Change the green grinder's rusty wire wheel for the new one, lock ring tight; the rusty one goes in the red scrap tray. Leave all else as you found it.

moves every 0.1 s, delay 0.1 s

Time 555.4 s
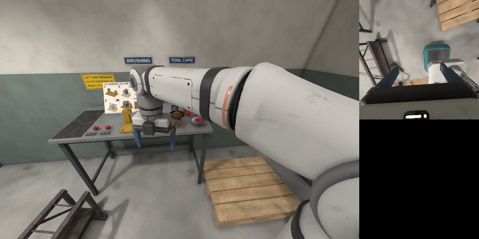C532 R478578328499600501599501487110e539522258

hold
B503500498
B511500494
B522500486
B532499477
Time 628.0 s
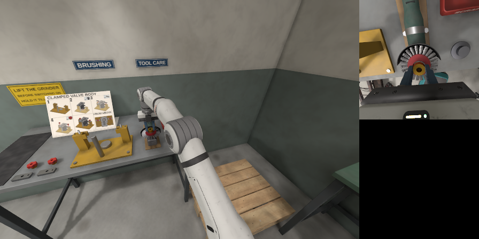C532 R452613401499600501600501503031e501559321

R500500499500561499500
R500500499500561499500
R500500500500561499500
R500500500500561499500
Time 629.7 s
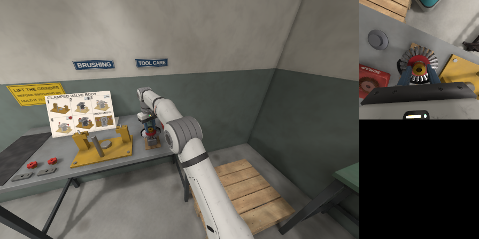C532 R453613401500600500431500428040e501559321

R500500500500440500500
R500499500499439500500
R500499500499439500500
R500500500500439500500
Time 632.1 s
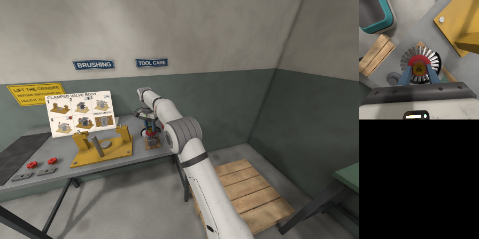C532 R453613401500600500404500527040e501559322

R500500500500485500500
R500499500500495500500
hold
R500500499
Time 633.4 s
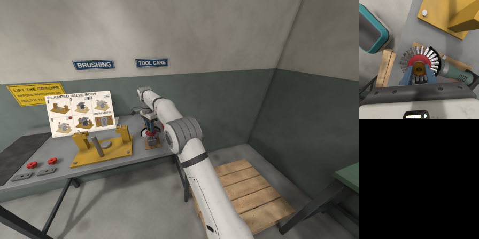C532 R453613401500600500437500578031e501559322

R500500500501561499500
R500500500500561499500
R500500500500561499500
R500500500500561499500
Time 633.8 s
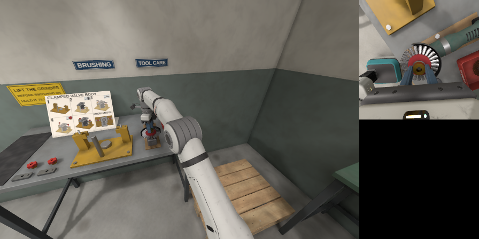C532 R453613401500600500521500598031e501559322

R500500500500561499500
R500500500500561499500
R500500500501561499500
R500500500501561499500
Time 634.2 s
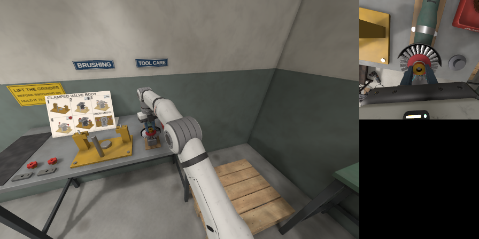C532 R452614401500600500594500535031e501559322

R500500500500561499500
R500500500500562499500
R500500500500562499500
R500500500500561499500
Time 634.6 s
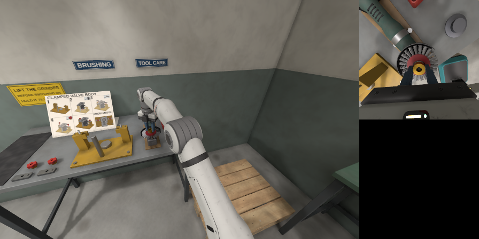C532 R452614401499600500586501449031e501559322

R500500500500561499500
R500500500500561499500
R501500500500561499500
R501500500500561499500
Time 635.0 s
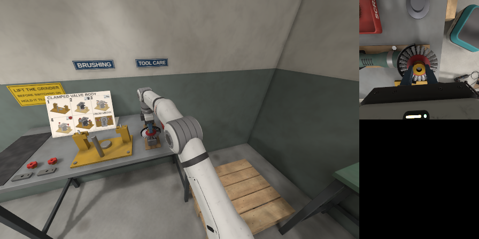C532 R452614401499600500515501401031e501559321

R501500500499561499500
R501500500499559499500
R501500500500546499500
R501500500500531499510
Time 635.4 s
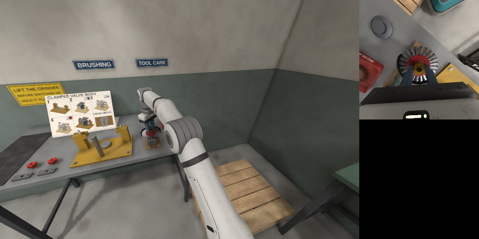C532 R452614401499600501439500421031e501559321

R500500500500516499509
hold
R500500499
hold
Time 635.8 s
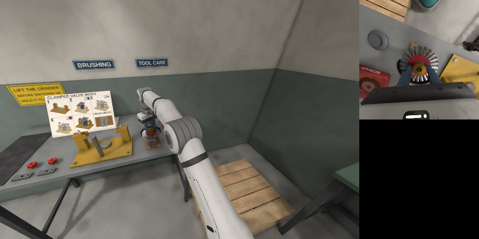C532 R452614401500600500428500431040e501559321

hold
hold
R500499500499475500500
R500499500499450500500
R500500500500440501500
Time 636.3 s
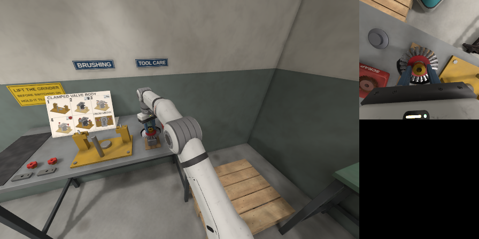C532 R453614401500600500447500415040e501559322

R500500500500440501500
R500499500500439500500
R500500500500439500500
R500500500499439500500
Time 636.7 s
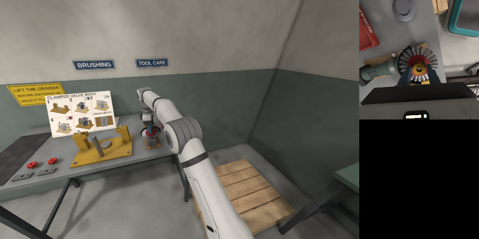C532 R452614401500600500532500405040e501559321

R500500500499439500500
R500500500500439500500
R500499499500439501500
R500499499499439501500
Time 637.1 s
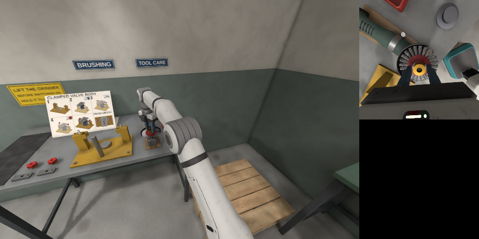C532 R453614401500600501594500465040e501559321

R500501500499439500500
R500500500500439500500
R500499500500439500500
R500499500500439500500
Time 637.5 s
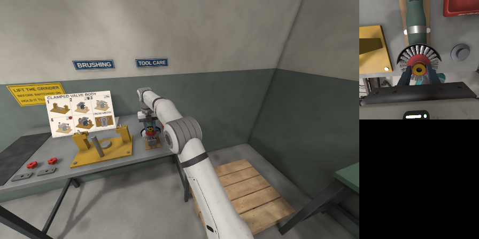C532 R452614401500600500591500541040e501559322

R500500500500439500500
R500500500500439501500
R500500500499439500500
R501500500500439500500
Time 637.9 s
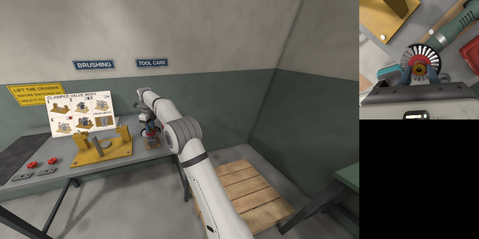C532 R452614401500600500514500599040e501559322

R500500500500439500500
R500499500500439501500
R500500500499439500500
R500500500500439500500
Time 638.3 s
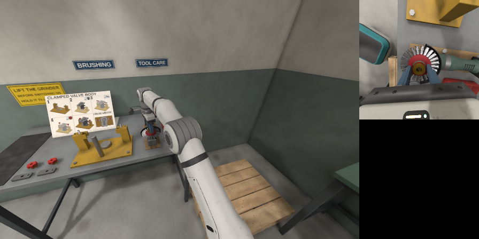C532 R452614401500600500432500573040e501559322

R500500500500442501500
R500500499500454501500
R500499500500469500460
R500499500500484500500
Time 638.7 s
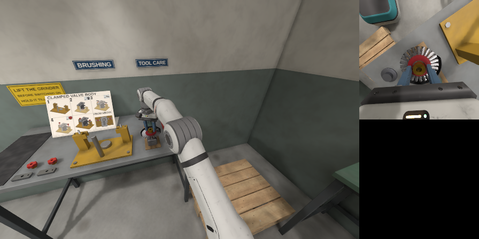C532 R453614401500600500401500513040e501559321

R500500500
hold
hold
hold
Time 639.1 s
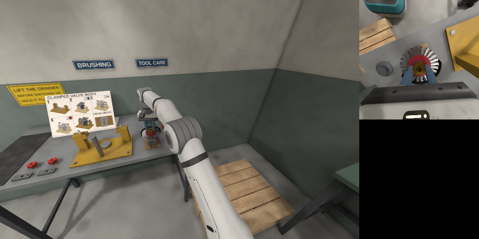C532 R452614401500600500400500499031e501559322

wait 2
R500500500500525500500
R500500500500550500500
R500500500500560499500
R500500500500561499500
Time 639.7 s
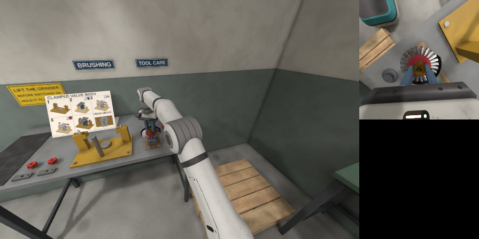C532 R452614401500600500410500543031e501559322

R500500500500561499500
R500500500500561499500
R500500500500561499500
R500500500500561499500
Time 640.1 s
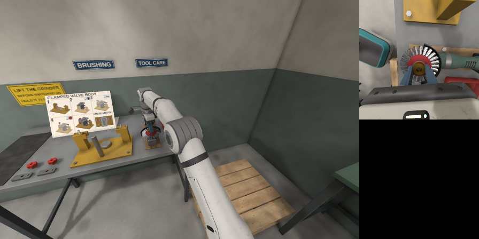C532 R453614401499600500466500594031e501559322

R500500500500561499500
R500500500500561499500
R500500500500561499500
R500500500500561499500
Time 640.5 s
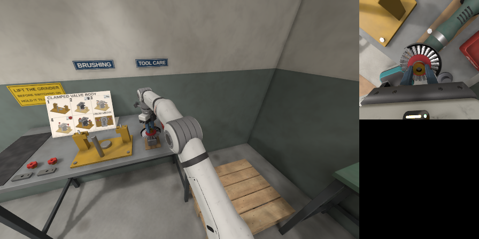C532 R453614401499600500552500586031e501559321

R500500500500561499500
R500500500500561499500
R500500500500562499500
R500499500500562499500
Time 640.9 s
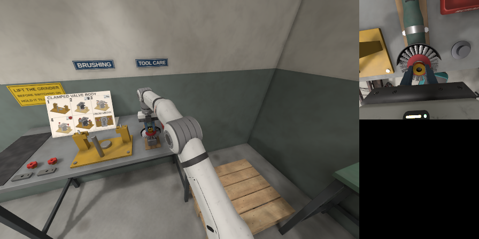C532 R452614401500600500599500514031e501559321

R500499500500561499500
R500499500500561499500
R500499500500561499500
R500499500500561499500
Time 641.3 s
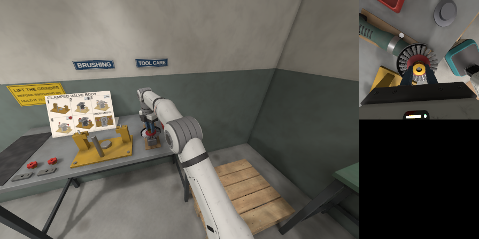C532 R452614401499600500572501431031e501559321

R501499500500561499500
R501499500500561499500
R501499500500561499500
R501499500500559499500
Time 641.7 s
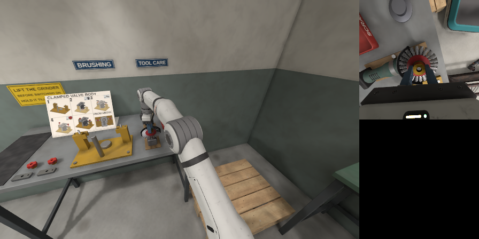C532 R452614401499600500481500402031e501559321

R501499500500546499500
R501499500499531499510
R501499500499516499509
hold
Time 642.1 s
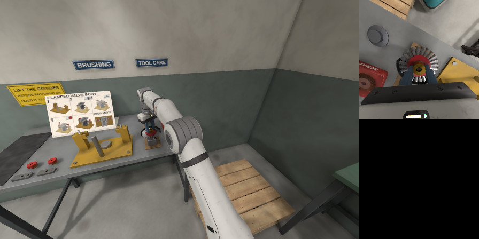C532 R453614401499600500429500429038e501559322

hold
hold
hold
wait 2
R499500499500475500500
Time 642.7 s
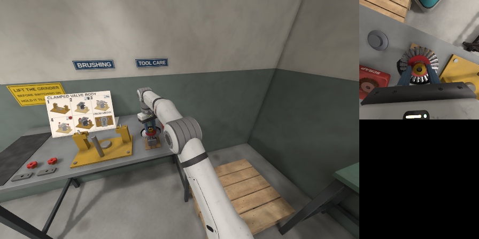C532 R453614401500600500428500430040e501559322

R499500499500451501500
R500500500500440501500
R501500500500439500500
R500500500500439500500
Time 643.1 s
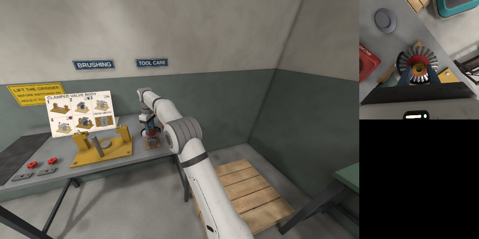C532 R452614401500600500488500401040e501559322

R499500499500439500500
R500500500499439500500
R500500500499439500500
R500500500499439501500
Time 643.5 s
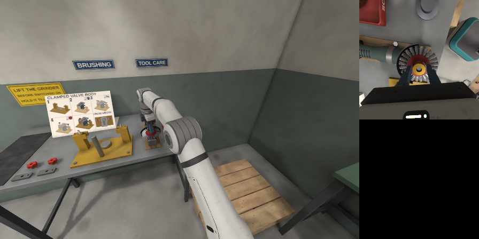C532 R452614401500600500561500421040e501559322

R500499499500439501500
R500499500500439500500
R500500500500439500500
R500500500500439500500
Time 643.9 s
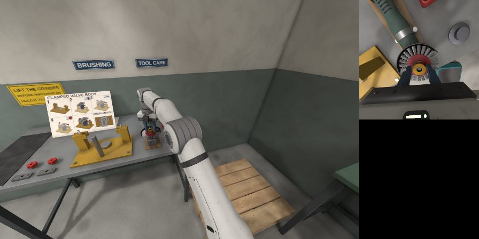C532 R452614401500600500600500498040e501559322

R501499500500439500500
R500500499499439500500
R500500500499439500500
R500500500500439501500
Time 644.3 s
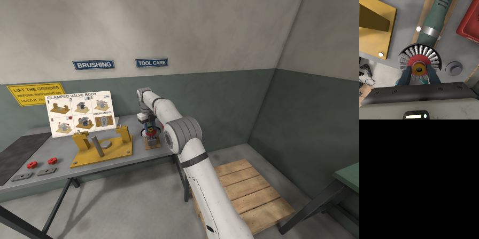C532 R452614401500600500556500583040e501559322

R500499500500439501500
R500500500500439500500
R500500500500439500500
R500500499500439500500
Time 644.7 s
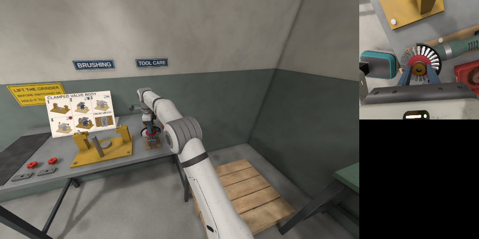C532 R452614401500600500481500598040e501559322

R501499500500439500500
R500500500500439500500
R500500500500442500500
R500500499500454500500
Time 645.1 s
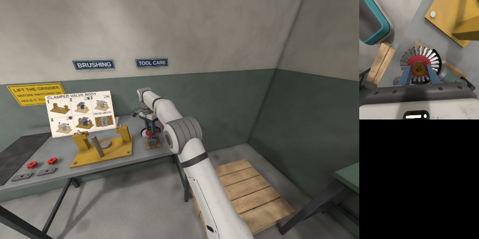C532 R452614401500600500407500537040e501559321

R500499500500469500460
R500499500499485500500
R500500500499495500500
hold
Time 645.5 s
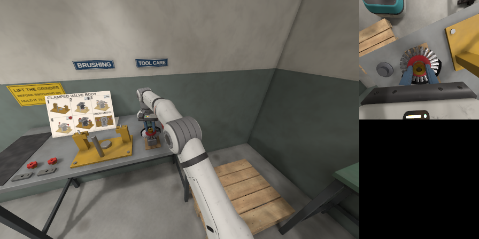C532 R452614401500600500400500500032e501559322

hold
hold
R500500500501524500500
R500501500501547500500
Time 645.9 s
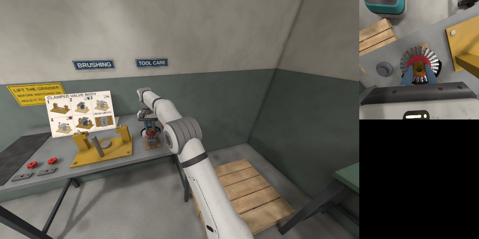C532 R452614401500600500401500511031e501559322

R500501500501556500500
R500501500500557500500
R500500500500558500500
R500500500500557499500
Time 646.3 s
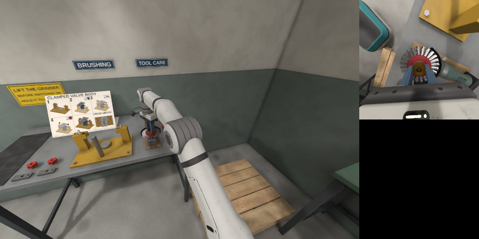C532 R452614401500600500441500581031e501559322

R500500500500557499500
R500500500500557499500
R500500500500558499500
R500500500500558499500
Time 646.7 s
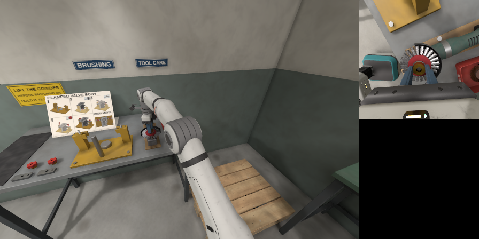C532 R452614401500600500521500598031e501559322

R500500500500557499500
R500500500500557499500
R500500500500557499500
R500500500501555500500
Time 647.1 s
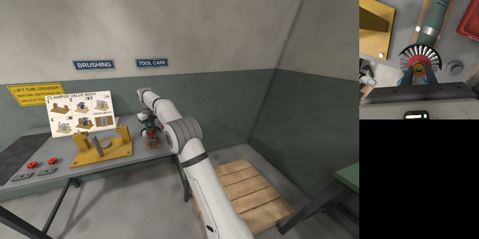C532 R452614401500600500581500559031e501559322

R500500499501544500500
R500500499500532499500
R500500499500525499500
R500500499500524499500
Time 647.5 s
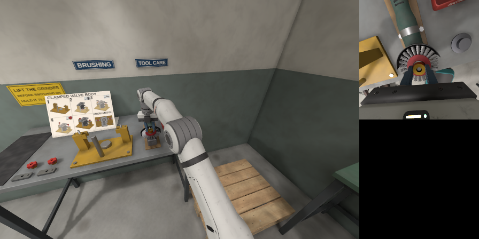C532 R452614401500600500600500504031e501559322

R500500499500524499500
R500500499500524499500
R500500499500523499500
R500500499500523499500
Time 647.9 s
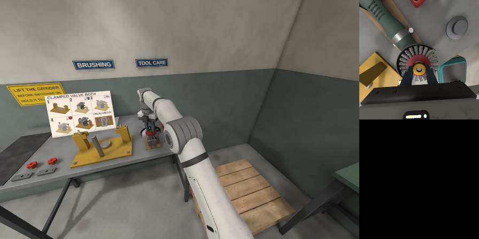C532 R452614401499600500595501469031e501559321

R500500499500524499500
R500500499500524499500
R500500499500524499500
R500501499500524500500
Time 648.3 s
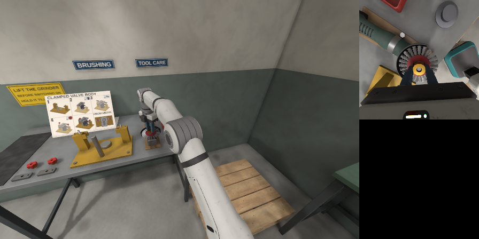C532 R452614401500600500579501439031e501559321

R500501500500525500500
R500501500500524500500
R500501500500519500500
R500500500500492500500
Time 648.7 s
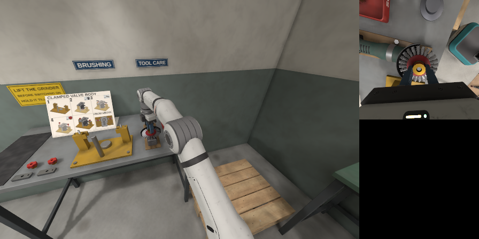C532 R452615401500600500554501416033e501559321

hold
hold
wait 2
R500500500500501500529
hold
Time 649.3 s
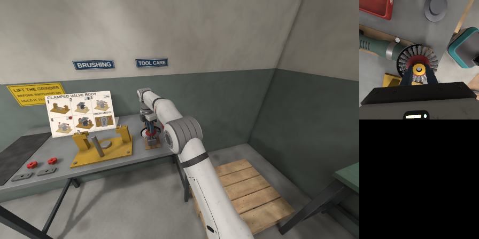C532 R452615401500600500565501424031e501559321

hold
hold
R500499500500500500500
hold
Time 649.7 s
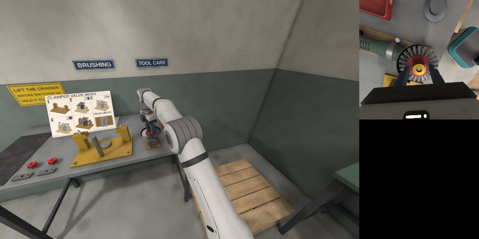C532 R452614401500600500565501424060e501559321

hold
hold
R500494500
R500484500
R501470498
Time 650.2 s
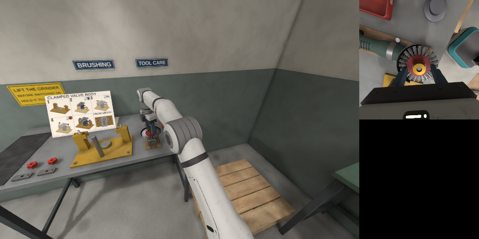C532 R452613401500600500565500424060e501559321

R503458496
R507451488
R513449478
R516453471
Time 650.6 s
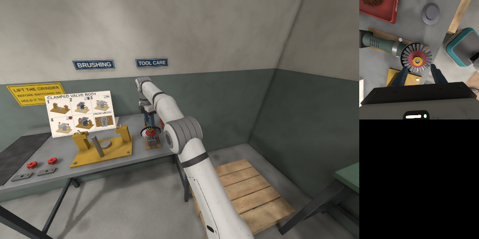C532 R454598398500600500565501424060e502558320

R516463472
R513475479
R509484486
R504491492
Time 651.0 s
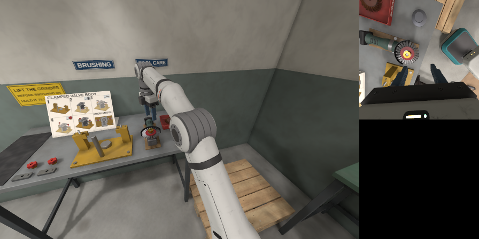C532 R461581387500600501565501424060e508545310

R501497497
hold
hold
hold
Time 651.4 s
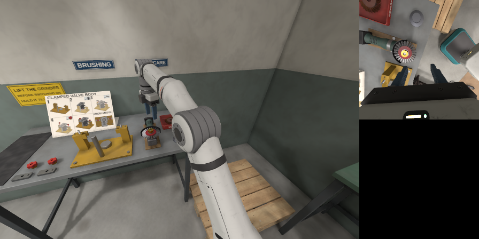C532 R461579386500600500565501424060e508544309

hold
hold
hold
hold
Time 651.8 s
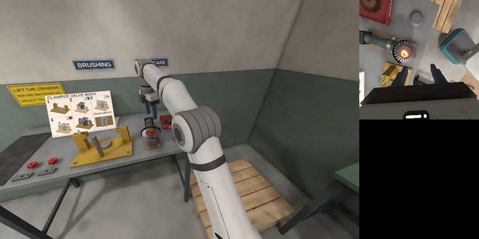C532 R461580386500600500565501424060e508545309

hold
hold
hold
hold
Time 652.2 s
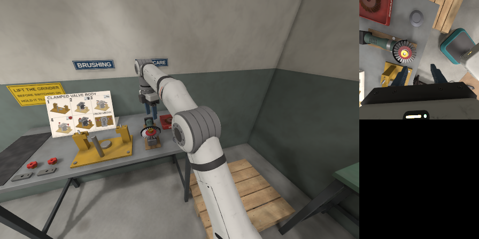C532 R461580386500600500565501424060e508545309

done
